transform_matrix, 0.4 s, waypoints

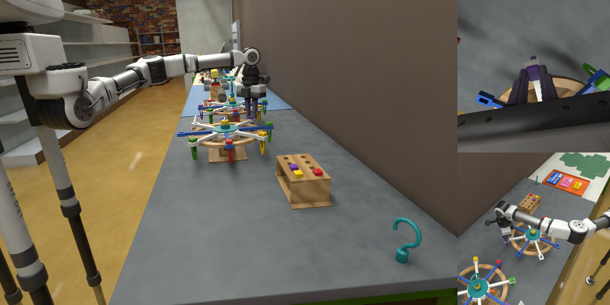R 809 299 118, -1 -1 -100, 62 -79 0, 19. Base. Camera 497 -791 402, 18 92 -36, 98 -21 -6
matrix: 0.786 0.618 -0.014 0.809 0.618 -0.786 -0.012 0.299 -0.018 0.001 -1.000 0.118; gripper: 0.019
base: 0.000 0.000 0.000

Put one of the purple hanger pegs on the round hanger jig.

matrix: 0.777 0.629 -0.014 0.807 0.629 -0.777 -0.013 0.302 -0.019 0.001 -1.000 0.118; gripper: 0.000
